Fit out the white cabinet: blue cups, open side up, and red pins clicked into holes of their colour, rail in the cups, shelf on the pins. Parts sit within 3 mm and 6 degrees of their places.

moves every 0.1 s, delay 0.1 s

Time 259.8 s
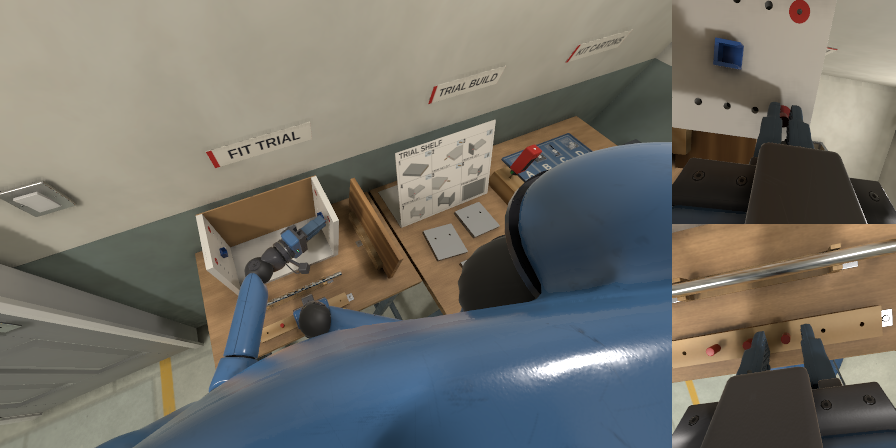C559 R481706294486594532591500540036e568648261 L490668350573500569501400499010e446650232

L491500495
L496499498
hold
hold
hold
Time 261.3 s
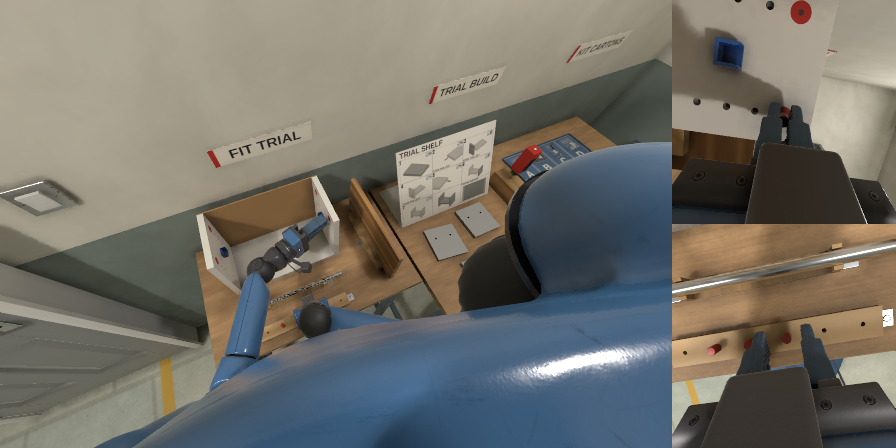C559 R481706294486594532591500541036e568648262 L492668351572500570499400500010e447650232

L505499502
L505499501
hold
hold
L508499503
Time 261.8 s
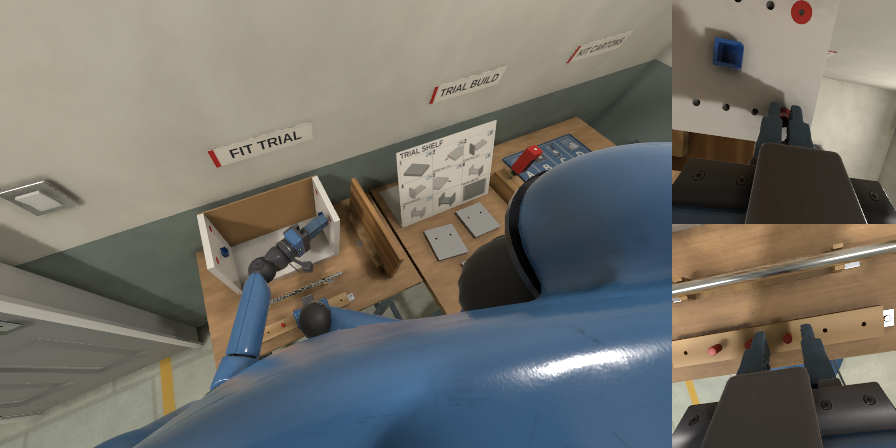C559 R481706294486594532591500540036e569648262 L493668351572500570499400500010e448650233

L512500505
L512500505
L512500505
L510500504
R502501501
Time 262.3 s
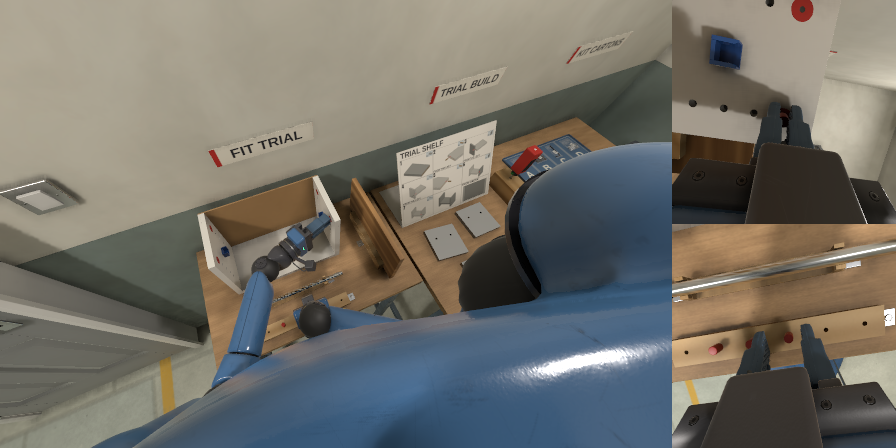C559 R482706294486594532591500540036e569648262 L495668353571499570499400500010e448650234

R503505500 L507500502
R503510499 L503500501
R503514499499500500500 L501500500
R501516499 L499500499
R500514500 L499500499
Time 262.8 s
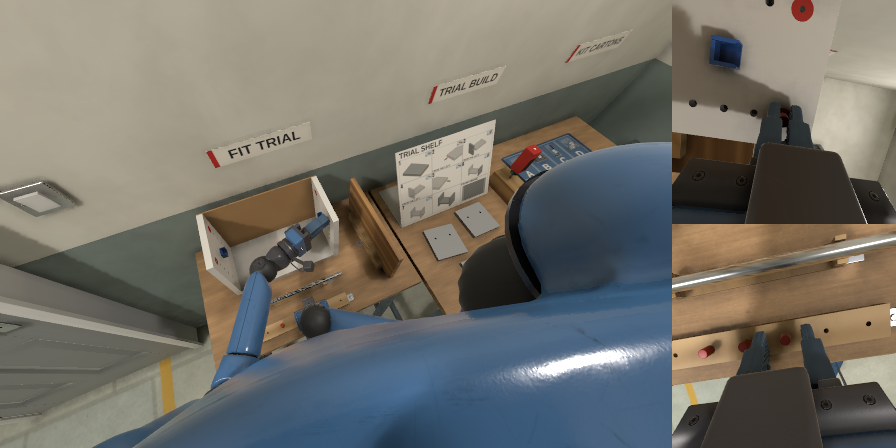C559 R481711293486594531591500540036e568648262 L493668352572500570499400500010e447650233

R500511500 L499500499
R500506499
R500502499
hold
L498500498
hold
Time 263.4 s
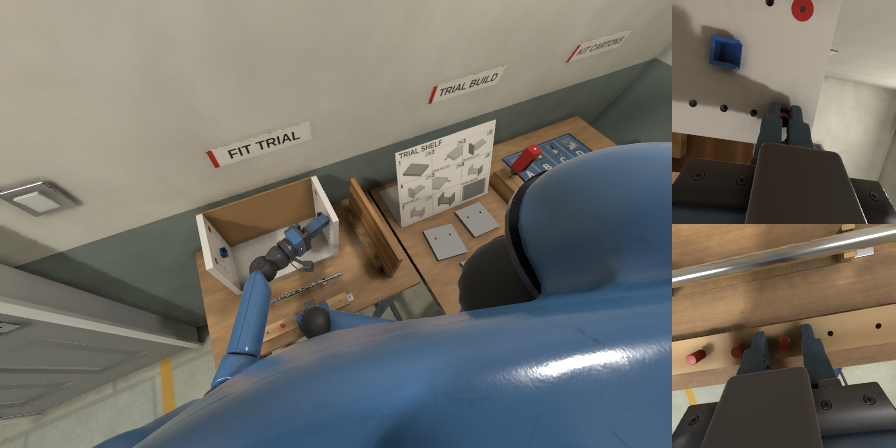C559 R481715293486594531591500541036e567648262 L493668352572500570500400500010e447650233

hold
hold
R498499499
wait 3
R500500500500500500464 L497500498500500500526
hold
hold
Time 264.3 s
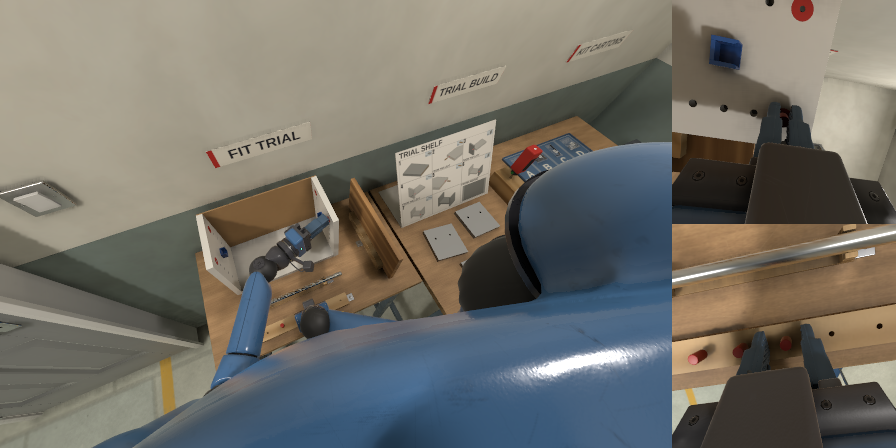C559 R481715293486594531591500541036e567648262 L493668352572500569500400500010e447650233

hold
hold
L500499500
R499498499 L499499500
R499495499 L497499498
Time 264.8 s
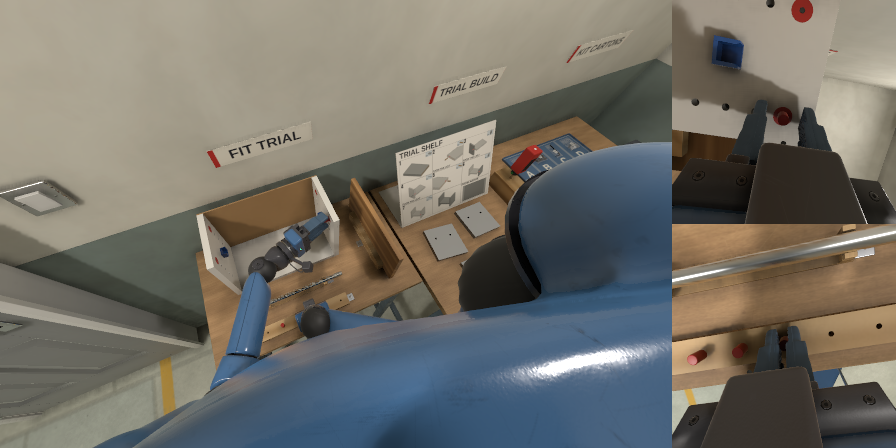C559 R481715293486594531591500540010e567648262 L493668351572500570500400500036e447650233

R499490500 L493500496
R499485500 L489500495
R499483501499500503500 L485500492499500501500
R498485504498500506500 L483501488498500504500
R496487507496500510500 L481502484497500508500
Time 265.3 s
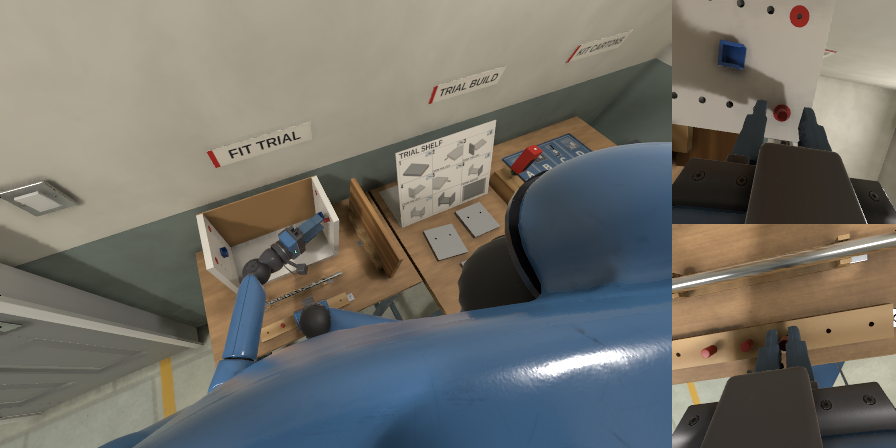C559 R481709293485594530591502541010e568648261 L488668349572501569500400501036e447650230

R494487509495499513500 L478503480496500510500
R493488512494499515500 L476503476495500512500
R491489514493500517500 L475504473494500513500
R489489515493500518500 L474505470493500515500
R487488517493500518500 L474507469493500516500
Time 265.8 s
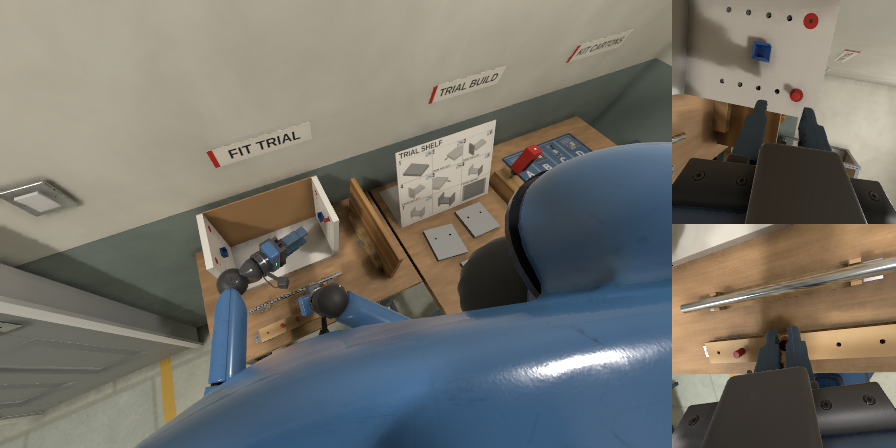C559 R477703299461590520587529540010e572646253 L476669337570521569520402509036e447651218

R485488518493500518500 L475508468493500517500
R483488519493500517500 L477509466493500517500
R480487519493500517500 L479511465492500517500
R478485519493500518500 L480512465492500518500
R476484519492500518500 L483513466492500518500
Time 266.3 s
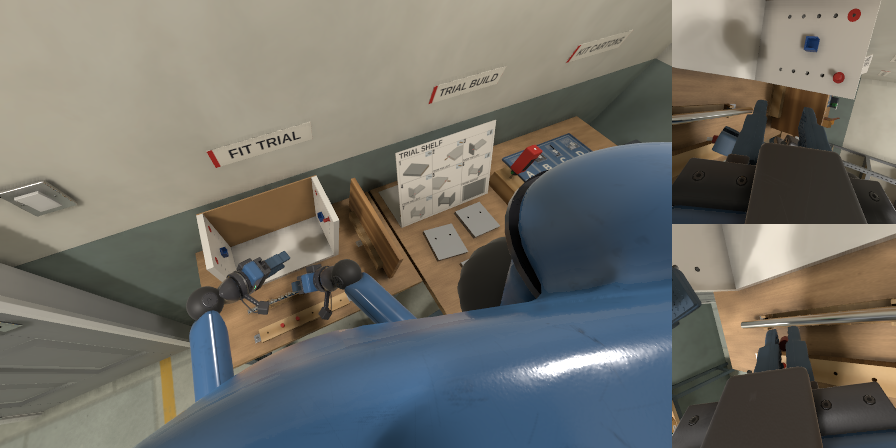C559 R468696309434574509572561533010e563647247 L462674319558550564549416522036e452649205

R473483518492500517500 L486515467492500518500
R470481515492500517500 L490518469492500518500
R468479513492500518500 L493520471492500517500
R466478511492500518500 L496522473492501517500
R465477508492500517500 L499523476492501517500
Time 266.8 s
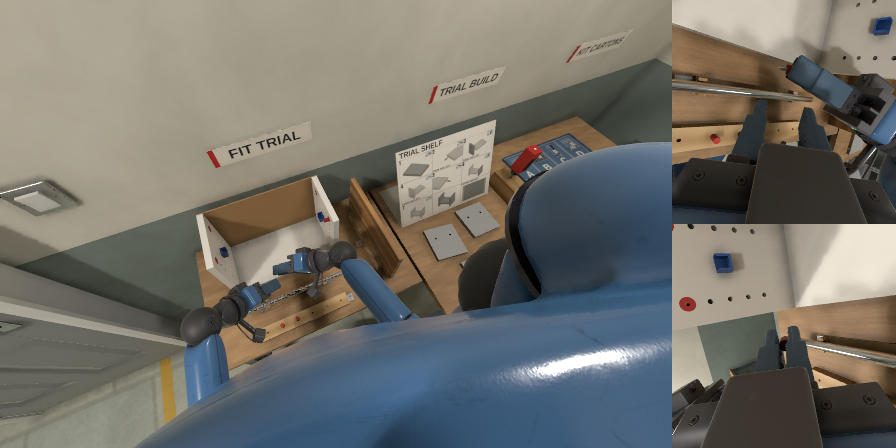C559 R453686318413549499547585522010e553650256 L455683301537575554573440534036e455645193

R465476506492500517500 L501524479492500517500
R466476505492500517500 L503524481492500517500
R468477503492500517500 L504523482493500517500
R471479502493500516500 L504522485493501516500
R475482502494500514500 L504520487493501514500
